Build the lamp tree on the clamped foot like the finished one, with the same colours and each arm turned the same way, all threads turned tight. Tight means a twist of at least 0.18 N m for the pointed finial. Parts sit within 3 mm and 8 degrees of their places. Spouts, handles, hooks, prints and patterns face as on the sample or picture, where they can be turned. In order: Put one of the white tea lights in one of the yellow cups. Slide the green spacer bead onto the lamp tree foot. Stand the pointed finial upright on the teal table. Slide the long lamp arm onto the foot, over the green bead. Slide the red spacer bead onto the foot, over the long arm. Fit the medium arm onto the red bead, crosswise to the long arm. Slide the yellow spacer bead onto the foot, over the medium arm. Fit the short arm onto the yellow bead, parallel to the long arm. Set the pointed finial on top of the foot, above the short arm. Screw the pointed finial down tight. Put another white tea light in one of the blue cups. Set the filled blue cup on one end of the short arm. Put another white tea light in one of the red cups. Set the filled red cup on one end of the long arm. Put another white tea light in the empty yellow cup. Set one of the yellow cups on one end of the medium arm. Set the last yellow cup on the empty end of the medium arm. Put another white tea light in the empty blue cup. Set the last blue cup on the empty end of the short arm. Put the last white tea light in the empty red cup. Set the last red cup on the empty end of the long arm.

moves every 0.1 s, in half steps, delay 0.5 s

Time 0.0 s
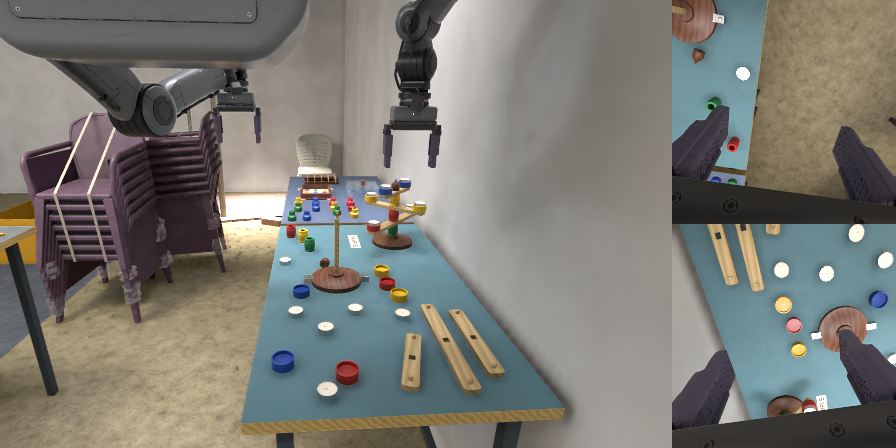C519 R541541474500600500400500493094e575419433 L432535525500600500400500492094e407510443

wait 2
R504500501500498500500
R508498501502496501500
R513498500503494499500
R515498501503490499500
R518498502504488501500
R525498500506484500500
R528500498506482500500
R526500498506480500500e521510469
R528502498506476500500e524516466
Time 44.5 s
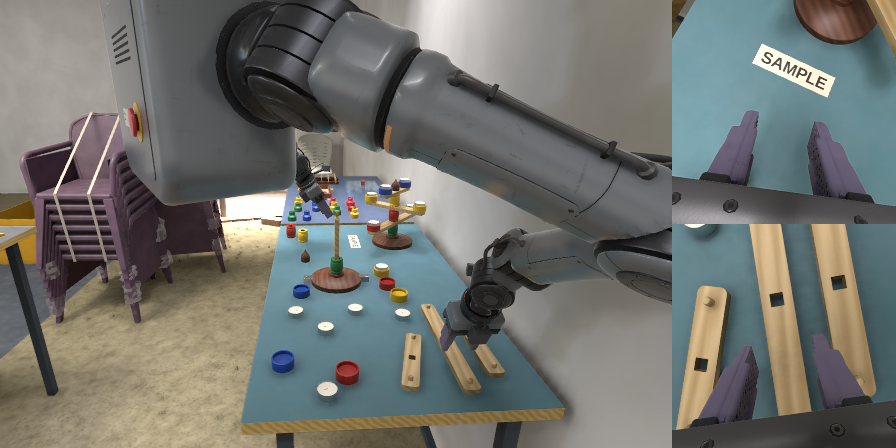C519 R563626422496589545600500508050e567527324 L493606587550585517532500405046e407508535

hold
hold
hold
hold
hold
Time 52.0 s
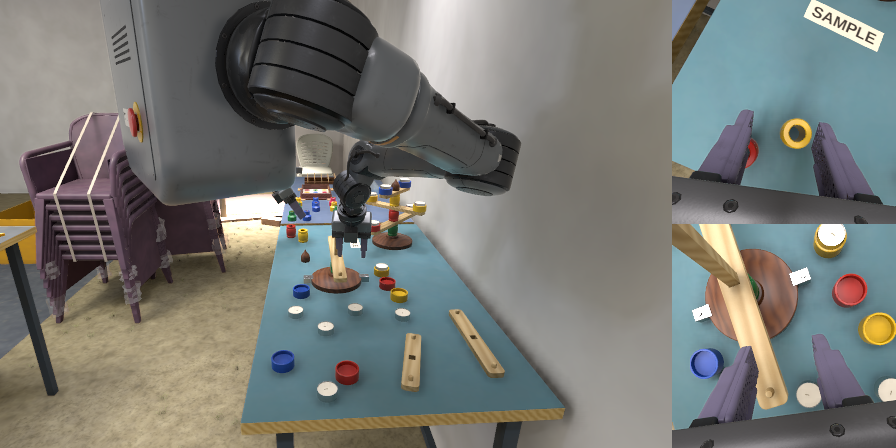C519 R512601485505590543599500487050e555525401 L465611597550585517532500405054e396507532

R565522429496536501500
R563522428496536501500
R561522429495534503500
R560520433495530503500
R546516450497524501500
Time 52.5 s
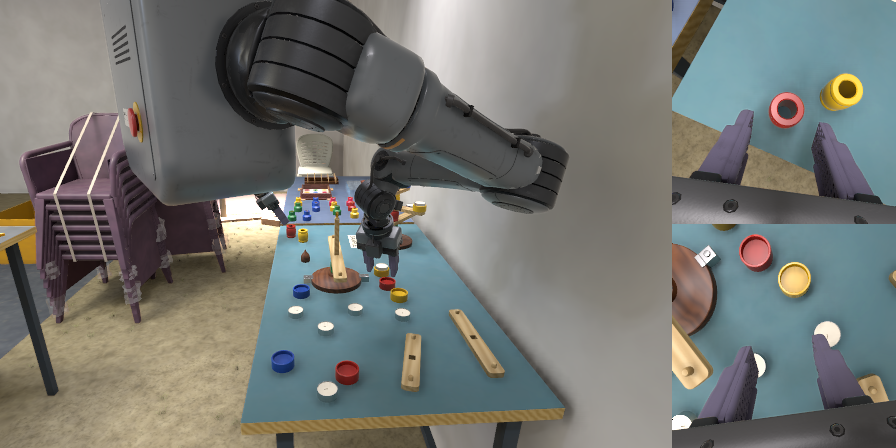C519 R530605465517592535590501455050e564527385 L451618601551585517532500405054e396510531

R529510467499516502500
R514506483499508502500
hold
hold
hold
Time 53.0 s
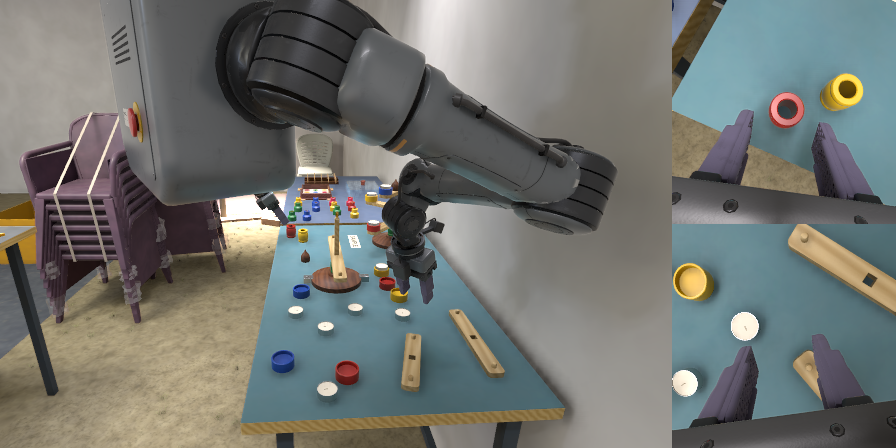C519 R547610446525594525571500430050e569529369 L451618601550585517532500405054e396510531

L510514501
L520526502
L522532503
L519532506500498500500
L518532508
L517530506499500502466
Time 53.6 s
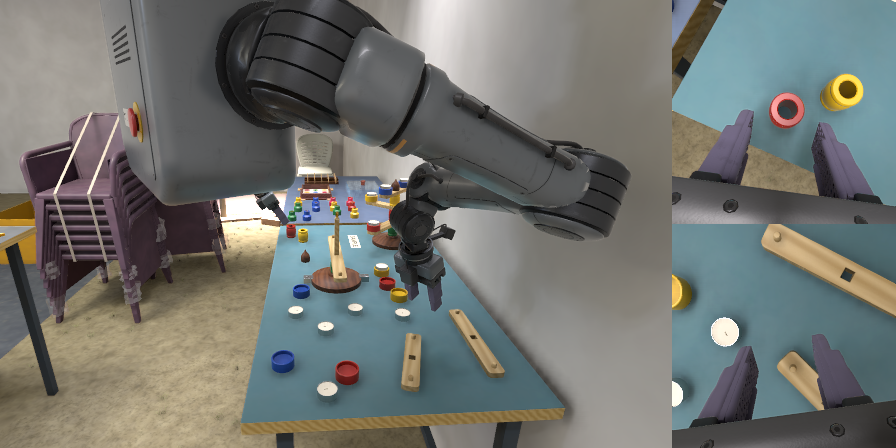C519 R550611443525594523567501426050e570529365 L451618601550585517532500405054e396510531

L513520504
L506512502
hold
hold
hold
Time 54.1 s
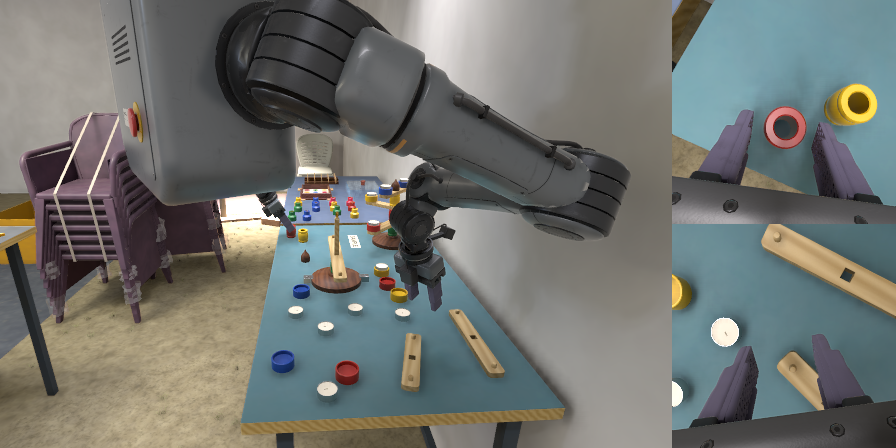C519 R550611443525594523567500426050e570529365 L457626603550585517533500406054e404518532

hold
hold
hold
L492484498
L485468493e471462505
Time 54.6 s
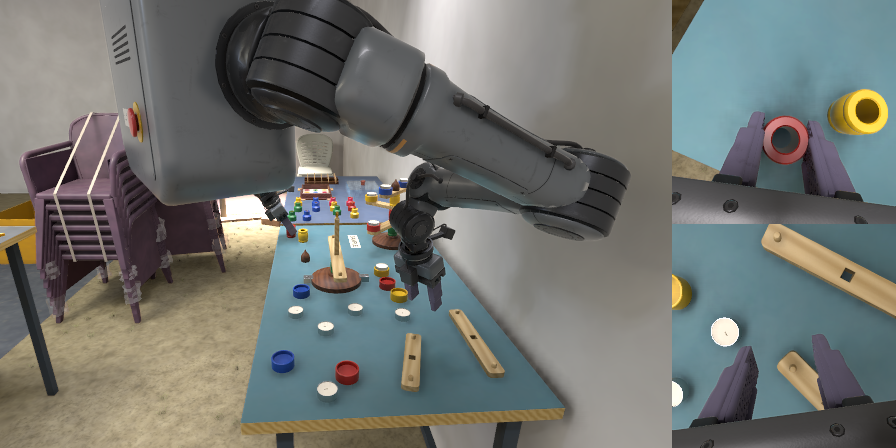C519 R550611443525594523567500426050e570529365 L458629603550585517533500405035e408521532

L492450479500508500500
L513438460500516500500
L534436446500524500500
L549438438498528499500
L556438436498530499500
L558438437498530499500
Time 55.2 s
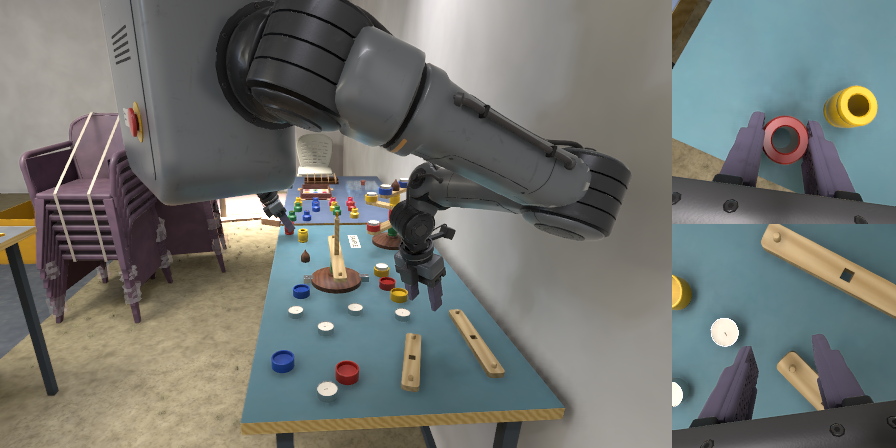C519 R550611443525594523567501426050e570529365 L457624602550585517532500405035e405516532

L558438437498530499500
L558440437500532500500
L558440437500532500500
L558438437497530501500
L558438437497530501500
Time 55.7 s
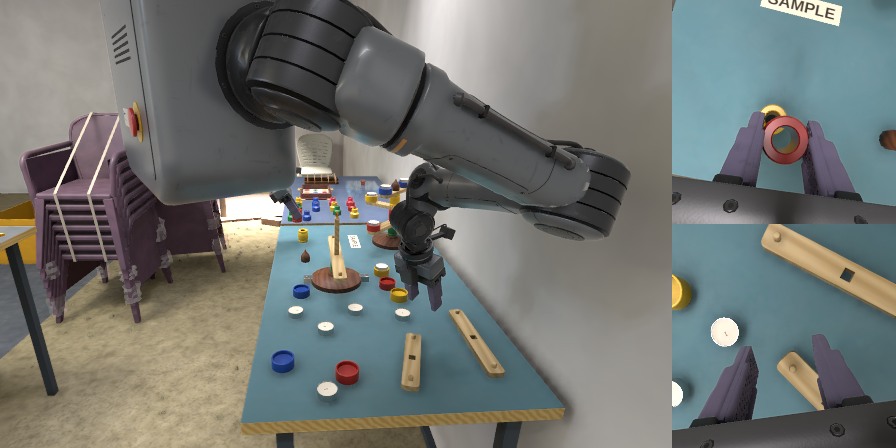C519 R550611443525594523567500426050e570529365 L468606586553585505509500400035e394504532

L556440436500530500500
L557440434500530500500
L555442434498530499500
L552444431498532499500e532484510
L549448426500532500500e535478509
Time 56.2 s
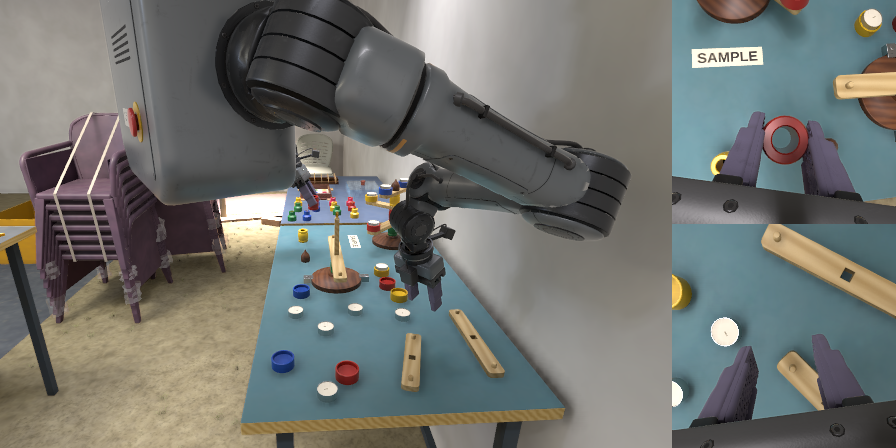C519 R550611443525594523567500426050e570529365 L484589568551585489480500402035e393500532

L541454419500532500500
L533464410499534502500
L519482403499534502500
L505496399498534499500
L490508400498532499500
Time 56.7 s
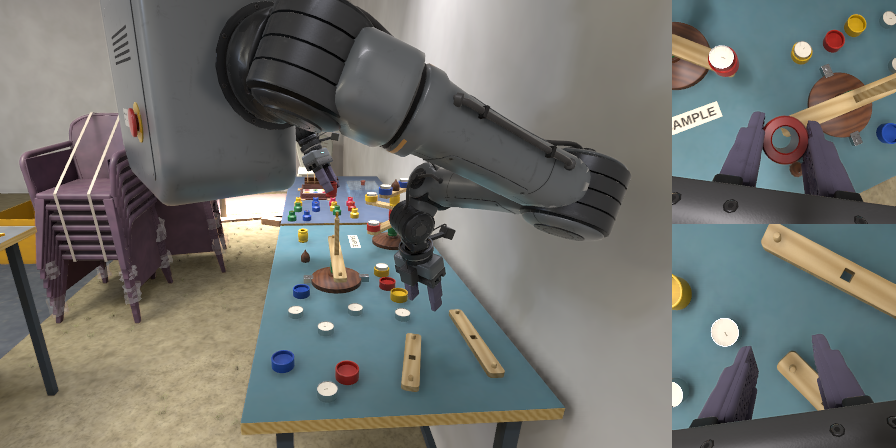C519 R550611443525594523567500426050e570529365 L499573550546585475452500412035e400496534

L484514407500528500500
L487514429500522500500
L492510453498514499500
L495504477498506499500
L498500493500502500500
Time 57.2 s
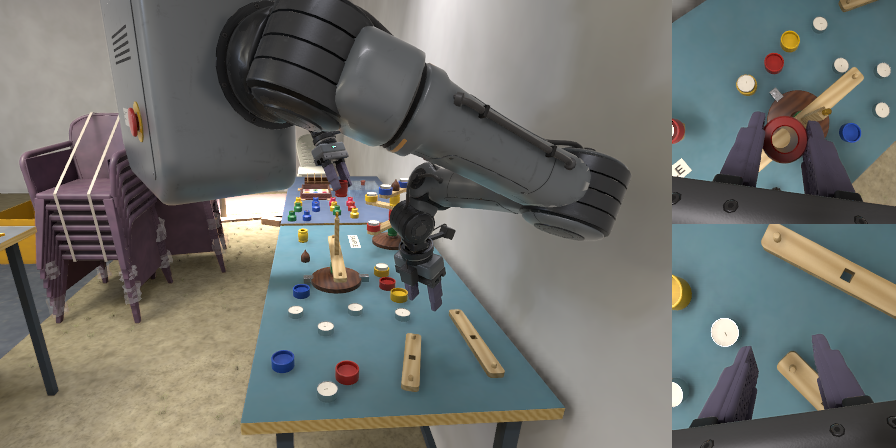C519 R550611443525594523567500426050e570529365 L504567523535585461426500432035e407493536

hold
L501500503
hold
hold
L498514499
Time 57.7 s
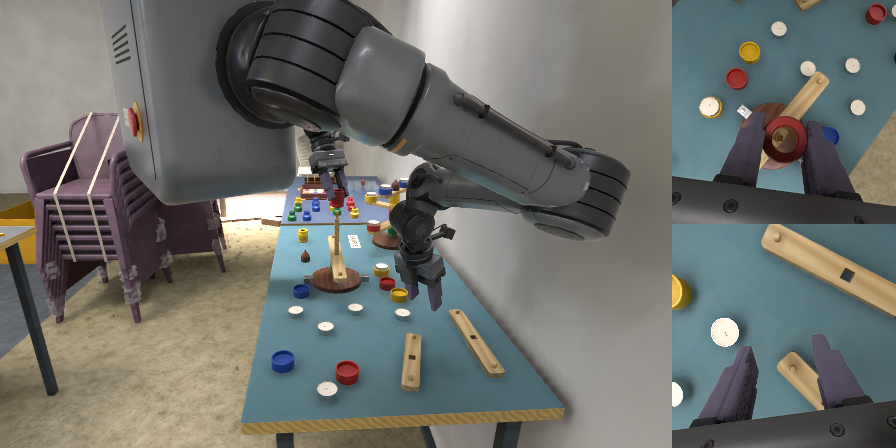C519 R550611443525594523567500426050e570529365 L502570509530585456417500444035e408495536

L498528499
L498532499
L500528500
L500524500
L500518500
L500516500
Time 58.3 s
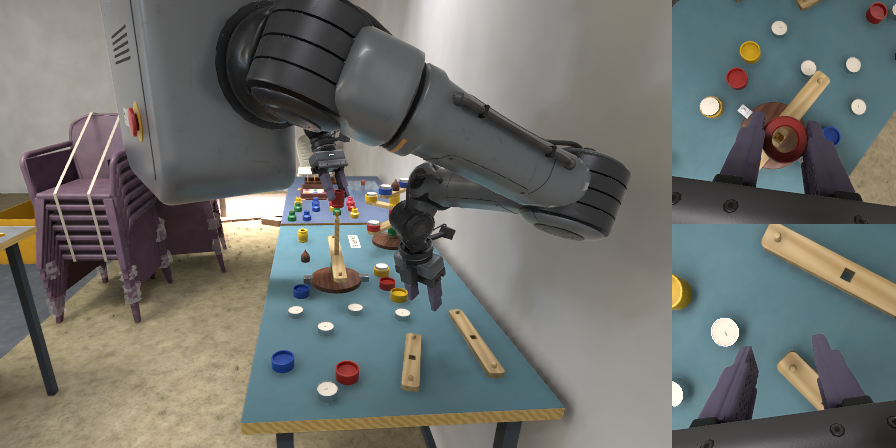C519 R550611443525594523567500426050e570529365 L502571509529585457417500444035e408495536

L500518500
L500526500
L500536500
L500548500e514508502
L499558502
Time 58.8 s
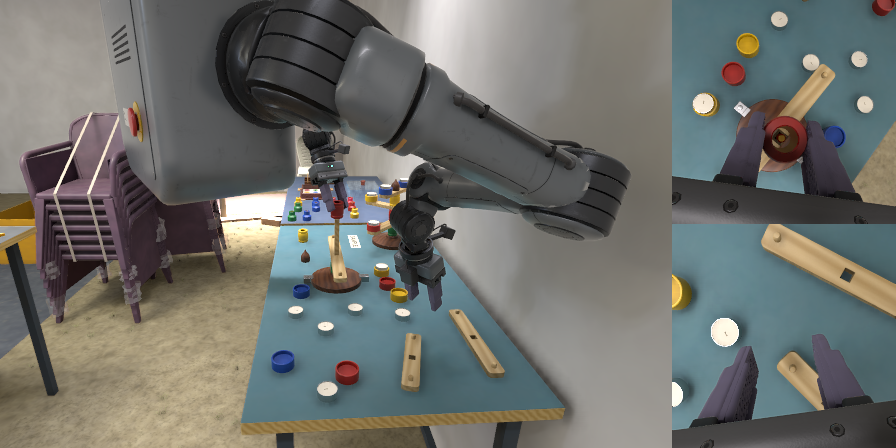C519 R550611443525594523567500426050e570529365 L501578509529585457417500444035e409497536

L500560500
L500562500
L500556500
L500548500
L499532502
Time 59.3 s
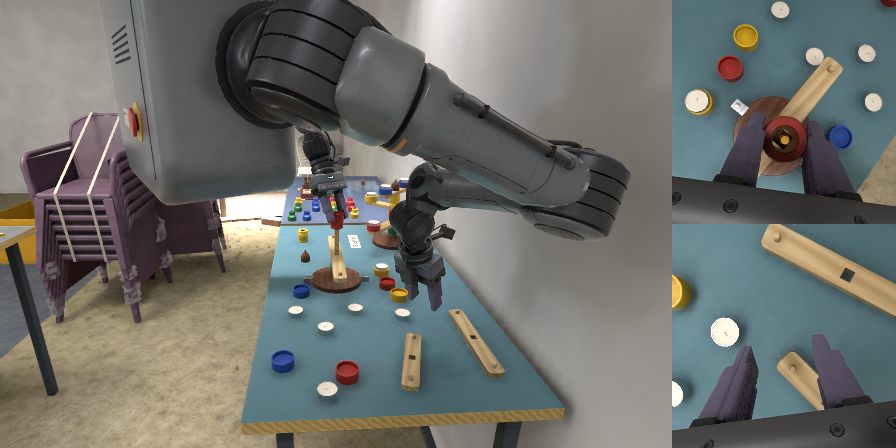C519 R550611443525594523567500426050e570529365 L501587509529585456417500444035e411500536

L500518500
L499510502
L498508499
hold
L500502500
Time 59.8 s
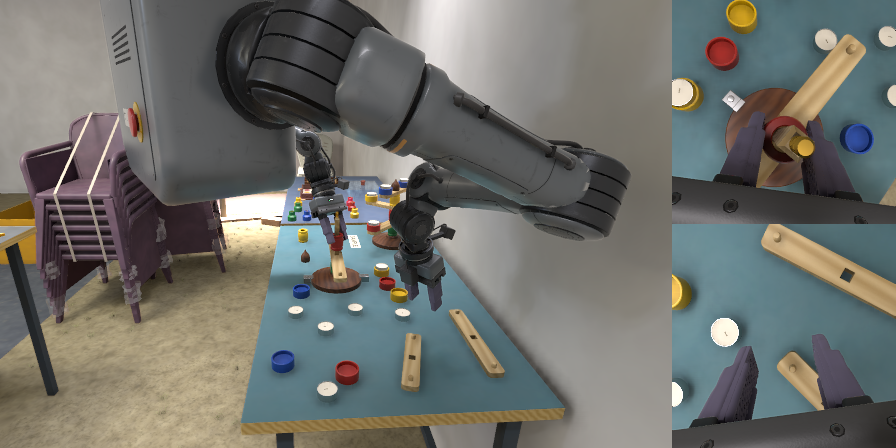C519 R550611443525594523567500426050e570529365 L501603509529585456417500444035e416505536

hold
hold
L500502500500500500519
hold
hold
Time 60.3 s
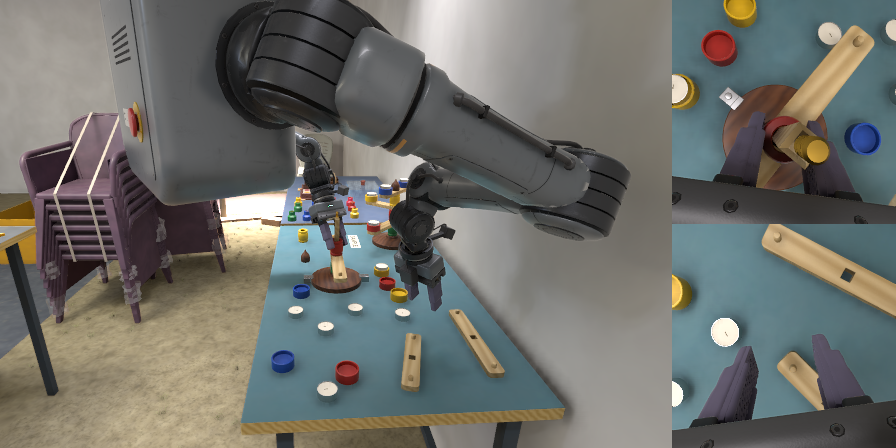C519 R550611443525594523567500426050e570529365 L501606509530585457417500444035e417507536

hold
hold
hold
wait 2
R506500496498506499500 L496486507
R513502492497514501500 L491470516
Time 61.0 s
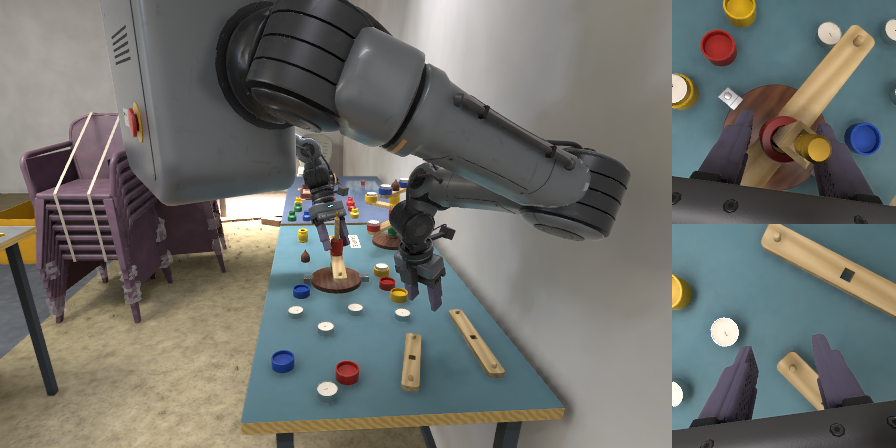C519 R550611443525594523567500426050e570529365 L501607509530585456417500444054e417507536

R518504489499524504500e504488508 L486456531498494499500
R525506483499532504500e506476514 L484448543498486499500
R527506481497534503500e509468518 L483448558496476499500
R527506481497536503500e510464520 L487450565497470497500
R529506482499536504500e509462518 L487456565497466497500
R530506480498536506500e508464513 L493458561496466494500
R528506480498536506500e506476506 L503462556496466494500
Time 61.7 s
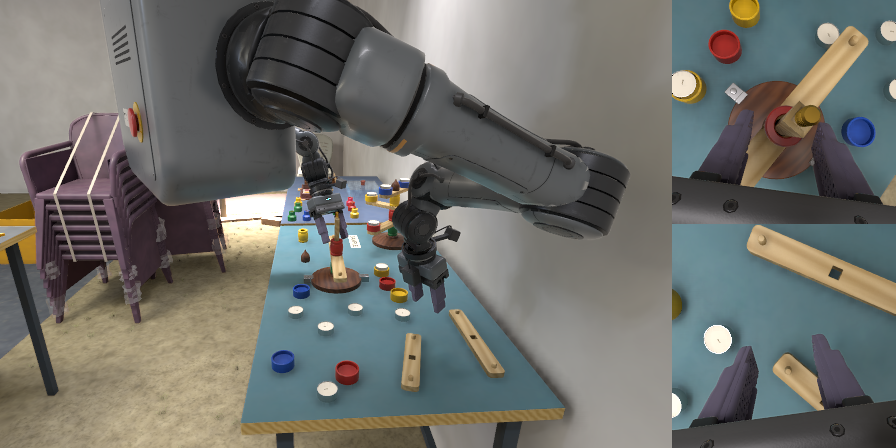C519 R552612441526594520559500419050e570528366 L500601513531585457418500442054e413504536

R525504481499532504500e503486503 L514464549497466497500
R519504485499524502500e503486503 L527466540497466495500
R516502490499518502500e503486505 L538470533497466495500
L551474523497466495500
L565474515500466494500
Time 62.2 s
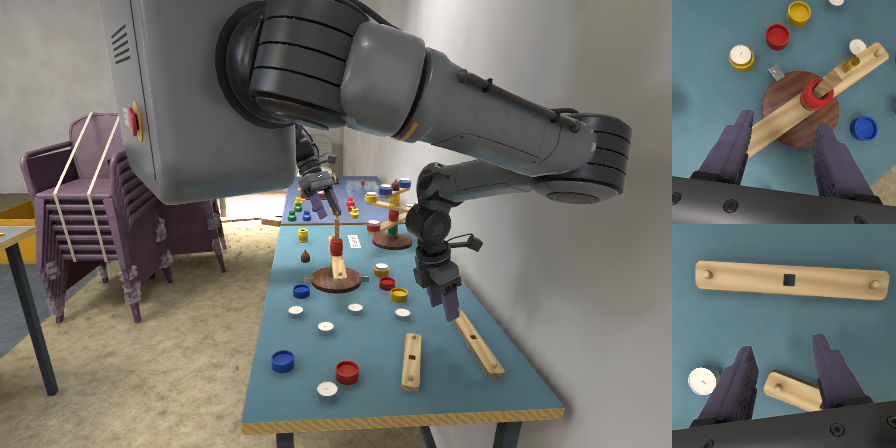C519 R560614436527596508528500404050e573519370 L496587530545582465438500422054e399499534

L569478508500466494500
L567480507499468496500
L553486505499476496500
L537490503501484496500
L516496501501492498500
